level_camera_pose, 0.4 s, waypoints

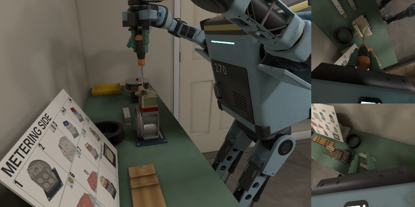R -123 63 1013, -46 76 -45, -70 0 71, 20. L -53 58 717, 0 100 0, 85 0 -53, 29. Base. Camera 1276, -1 35 94, 100 3 0
R469516503454576455430500571020 L487515429500600500585500447029 B500500500

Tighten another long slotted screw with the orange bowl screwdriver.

L487514429500600500591500541011
